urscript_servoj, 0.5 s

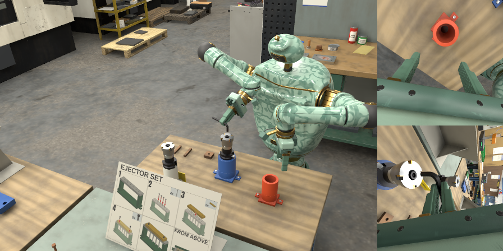R joints 141 16 -108 123 -150 102 -9, 514 -38 276, 86 -5 -50, 50 -2 86, 7. L joints 130 48 -106 102 -108 111 -28, 497 247 199, 2 1 -100, -69 -72 -2, 74. Torso joints 261. Base. Camera 1471 814 1035, -57 -64 -52, -72 69 -6
servoj([2.4566, 0.2787, -1.8787, 2.1480, -2.6146, 1.7841, -0.1515]) # right
rq_move(239) # right
servoj([2.2617, 0.8380, -1.8586, 1.7879, -1.8764, 1.9331, -0.4904]) # left
rq_move(84) # left
set_torso([0.261])
set_base([0.000, 0.000, 0.0000])

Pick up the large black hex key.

servoj([2.4432, 0.2844, -1.8850, 2.1615, -2.6376, 1.7763, -0.1308]) # right
rq_move(254) # right
set_base([0.000, 0.000, -0.0001])
